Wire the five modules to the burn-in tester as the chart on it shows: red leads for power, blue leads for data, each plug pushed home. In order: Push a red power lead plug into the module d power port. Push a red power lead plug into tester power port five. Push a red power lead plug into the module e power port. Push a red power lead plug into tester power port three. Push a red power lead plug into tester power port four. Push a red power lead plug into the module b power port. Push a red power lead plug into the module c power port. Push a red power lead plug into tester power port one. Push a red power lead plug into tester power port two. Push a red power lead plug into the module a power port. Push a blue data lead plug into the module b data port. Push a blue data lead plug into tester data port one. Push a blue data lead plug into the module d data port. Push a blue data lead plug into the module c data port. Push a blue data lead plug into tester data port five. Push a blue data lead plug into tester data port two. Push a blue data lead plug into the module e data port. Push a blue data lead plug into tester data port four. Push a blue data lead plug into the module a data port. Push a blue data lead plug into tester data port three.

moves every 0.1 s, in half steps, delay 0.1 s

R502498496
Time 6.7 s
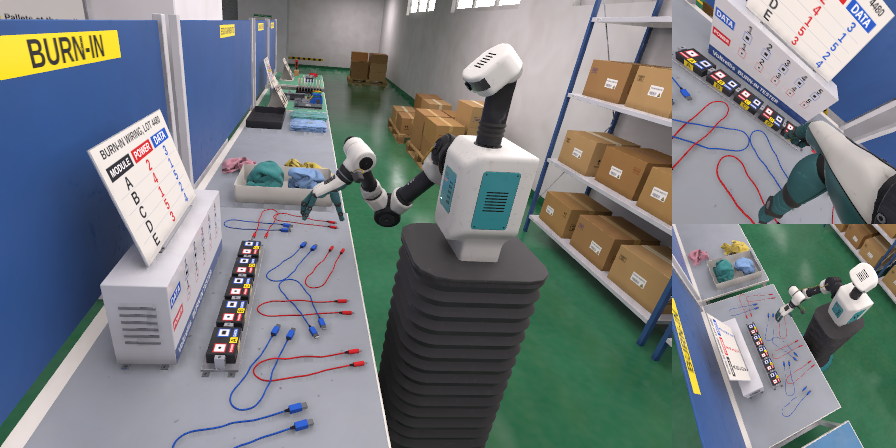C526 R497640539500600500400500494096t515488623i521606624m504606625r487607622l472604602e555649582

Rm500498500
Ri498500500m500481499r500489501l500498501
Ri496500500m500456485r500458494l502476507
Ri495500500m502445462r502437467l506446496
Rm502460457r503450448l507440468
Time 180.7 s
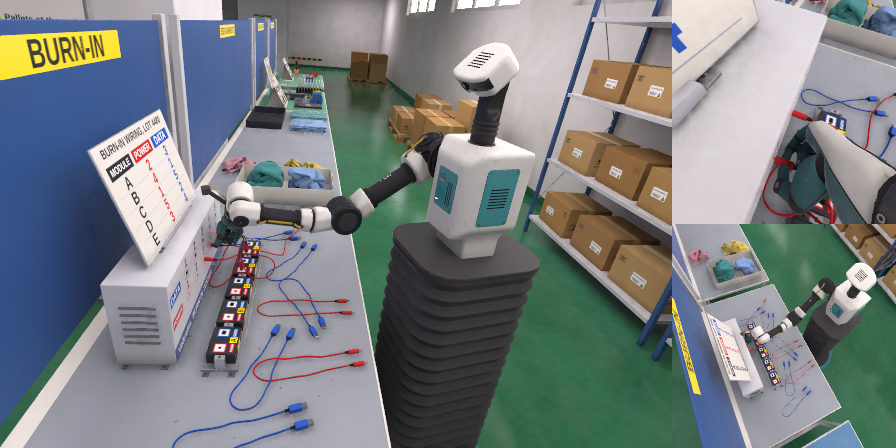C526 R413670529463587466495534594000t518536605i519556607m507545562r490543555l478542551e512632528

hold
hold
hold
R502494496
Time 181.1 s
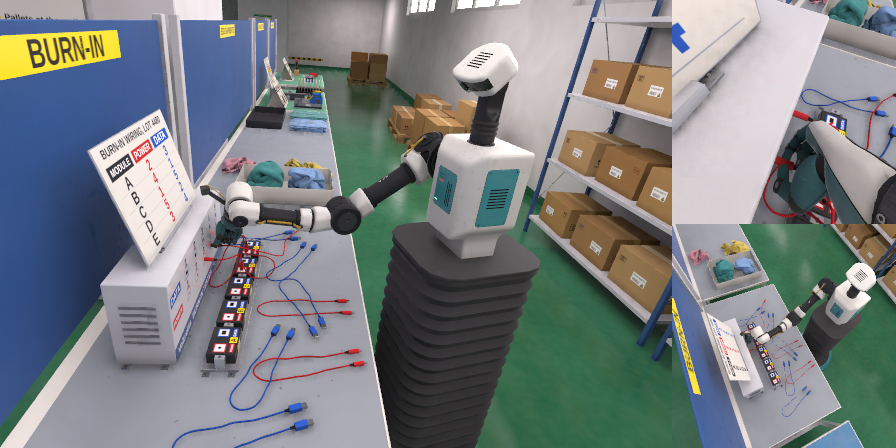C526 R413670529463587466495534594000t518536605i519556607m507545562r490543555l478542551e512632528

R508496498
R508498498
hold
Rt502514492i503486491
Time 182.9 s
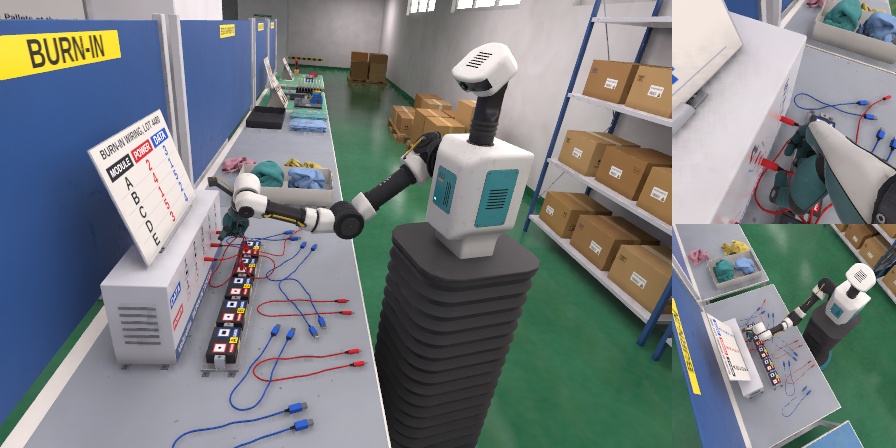C526 R419662532463586466494534594013t517527606i517567608m507543573r490541563l478540557e515637530

R529448514t500501499i500498499r500499503l501499502
R516460504t500504499i500496499m500500499r500499500l501499500
R505474498t500501500i500499500m500500501r500499501l501499501
Rt500503499i500497499m500500499r500500499l500500499
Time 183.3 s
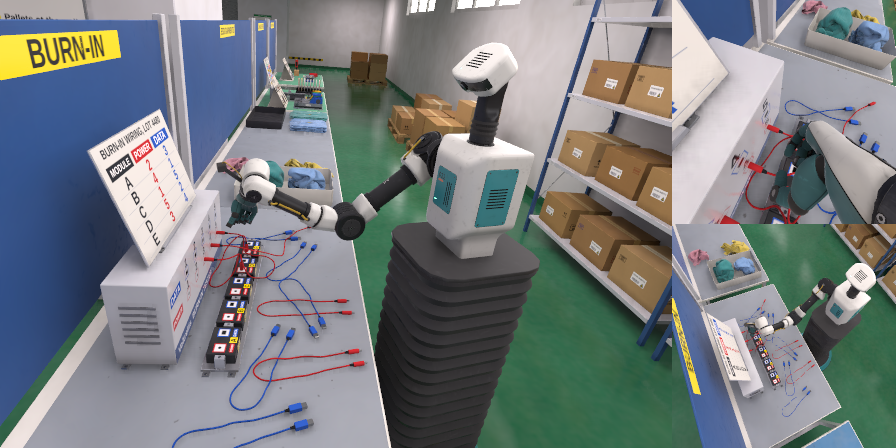C526 R424653535463586466494534594010t517528606i518565607m507543573r490541565l479539559e516638532

Rt500499501i500501501m500500501r500500501l500500501
hold
hold
Ri500501500
B498498503
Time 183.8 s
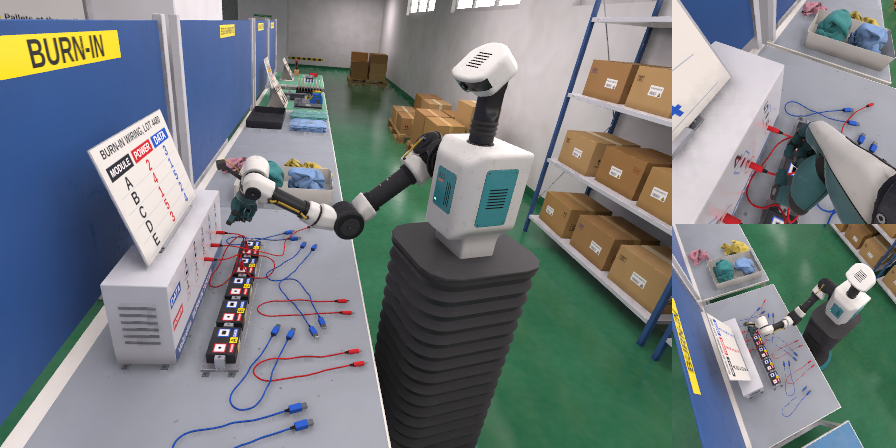C526 R424651535463586466494534594010t517529606i518565608m507543574r490540566l479539560e516637531

B494496507
B490492512
B486489518
B482485523
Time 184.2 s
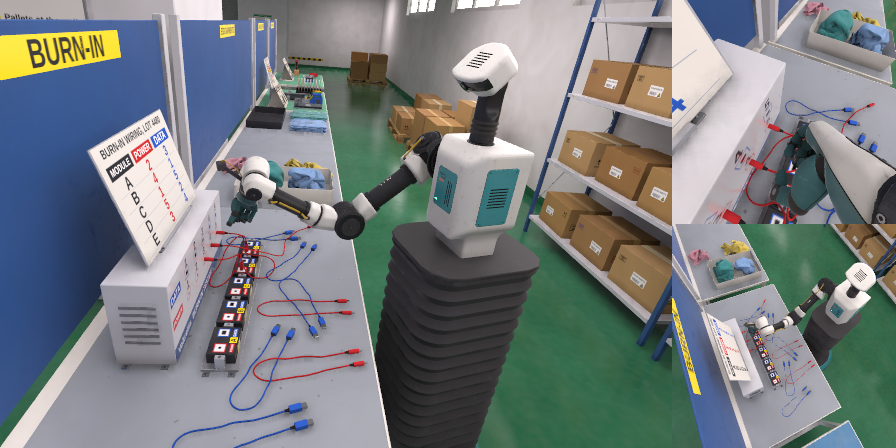C526 R425652533464587466492534594010t517529607i518565608m507543574r490541566l479539560e517638532

B479482527
B475479532
B472476537
B470474540
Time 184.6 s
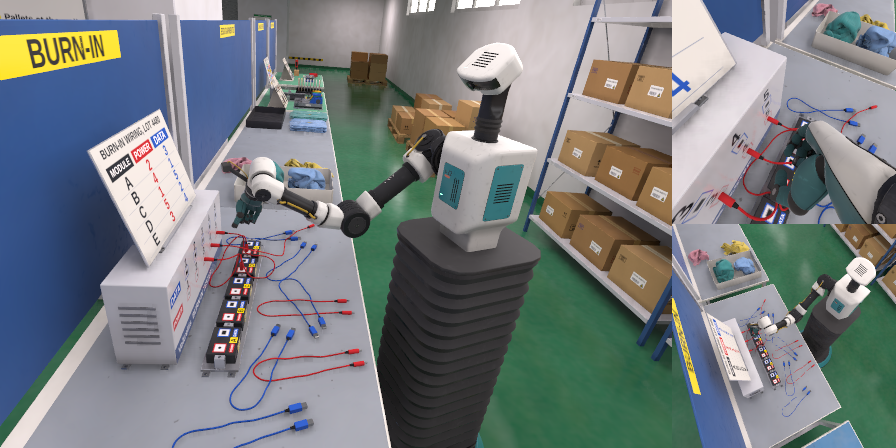C526 R430652530467587462484534593010t517529607i518565608m507543574r490541566l479539560e522638537

B467471543
B464469546
R503496499 B462467549
B461466552
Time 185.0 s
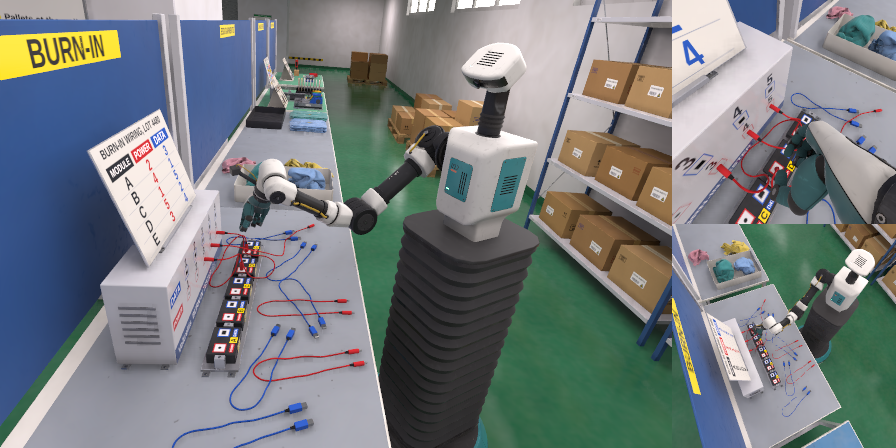C526 R436652525471587459474534590010t517529607i518565608m507543574r490541566l479539560e526637542

B461465552
B459464553
B459464553
B459464555
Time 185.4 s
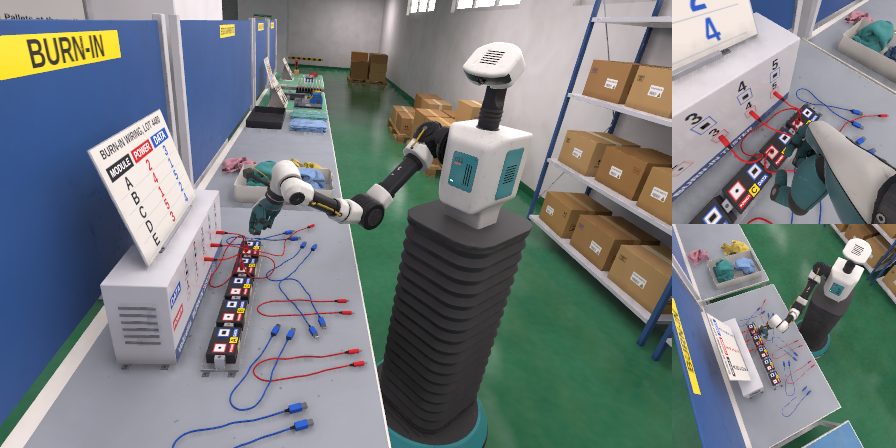C526 R446651520478586455460534585010t517529607i518565608m507543574r490541566l479539560e532637551

B460464554
B461465552
B461466550
B462467549
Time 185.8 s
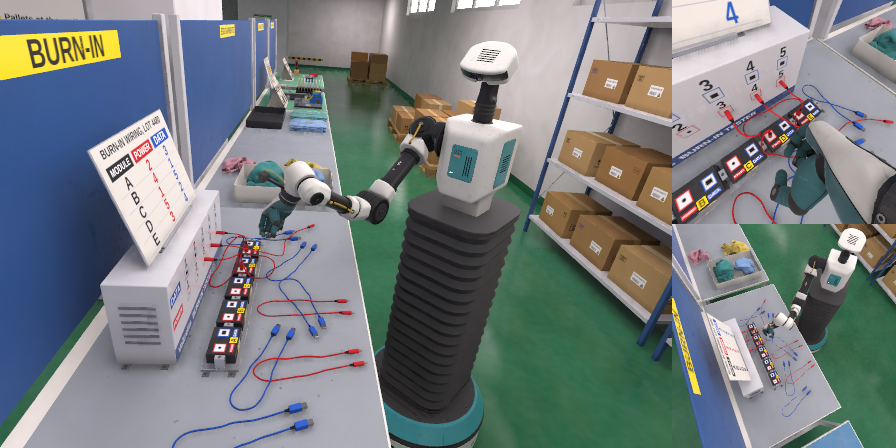C526 R458651516486586452446534577010t517529607i518565608m507543574r490541566l479539560e538637563

B465469547
B468472543
B470474539
B472476536
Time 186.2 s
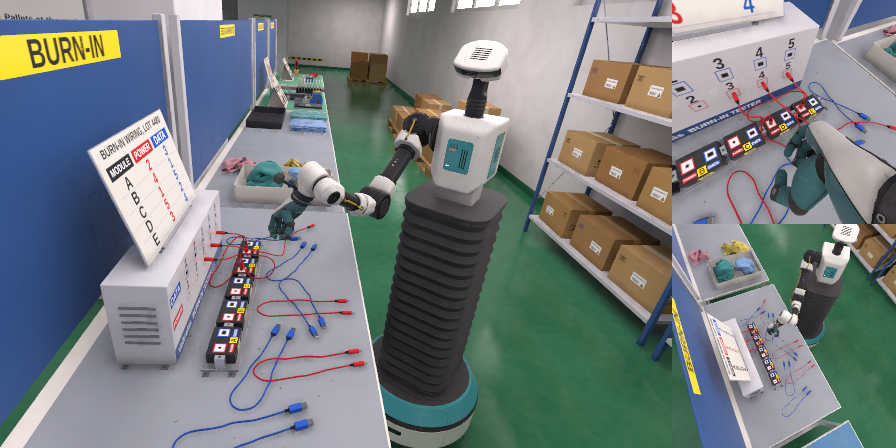C526 R466651515492586450437534570010t517529607i518565608m507543574r490541566l479539560e540637569

B476479532
B479482527
B483486522
B486489517
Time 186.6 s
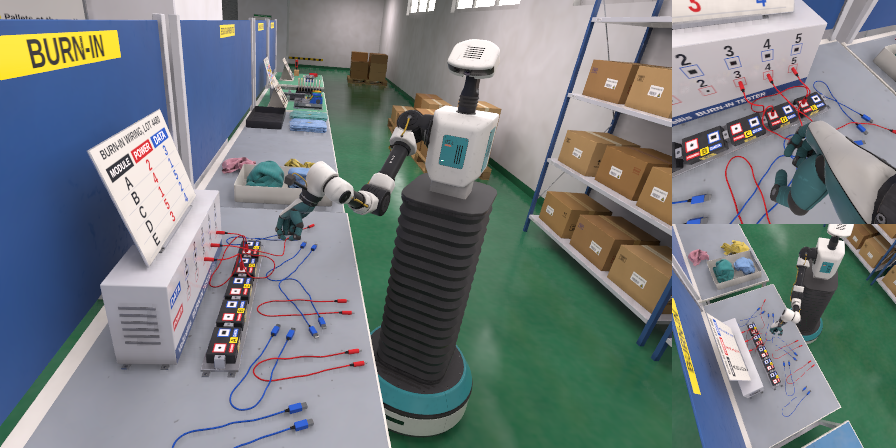C526 R473651515497586450431534563010t517529607i518565608m507543574r490541566l479539560e541637576

B490493512
B495496507
hold
hold
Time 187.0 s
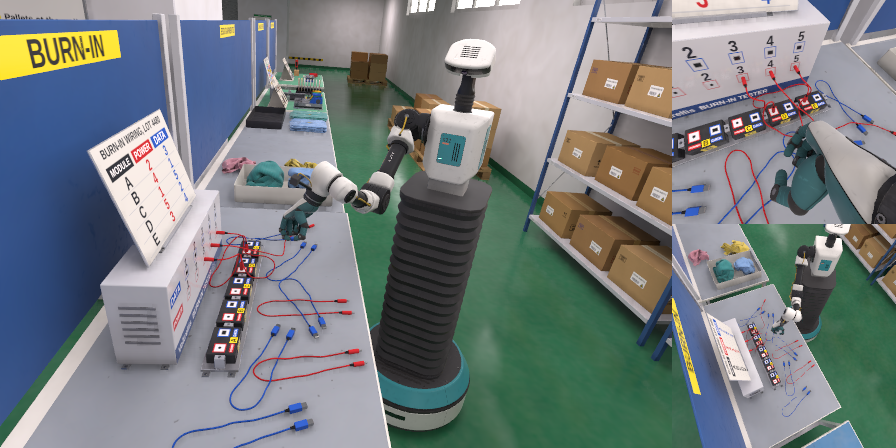C526 R476651515499586450428534560010t517529607i518565608m507543574r490541566l479539560e541637579

hold
hold
hold
R502500505501492498500
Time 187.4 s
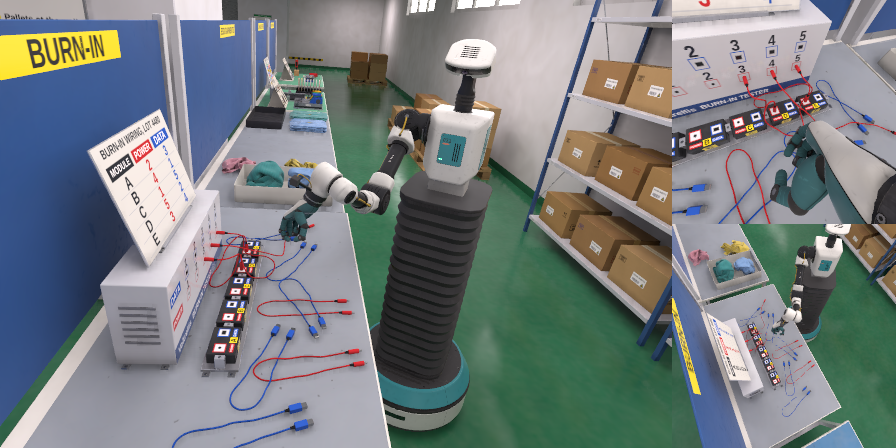C526 R476652514499587450428534560010t517529607i518565608m507543574r490541566l479539560e541637579

R498508508502484496500
R492520514502470492500
R489526519504458489500
R488532530505444487500
